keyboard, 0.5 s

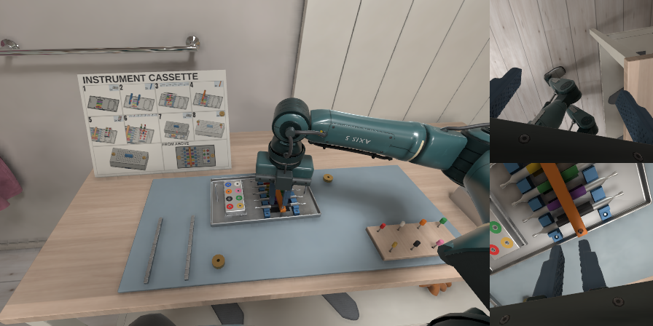R 79 406 349, -1 100 1, 99 1 -12, 19. L -487 329 8, -1 100 0, 30 0 95, 110. Base. Camera 1311, 0 65 76, 100 0 0

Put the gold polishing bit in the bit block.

R> d133 r15 s53 e19
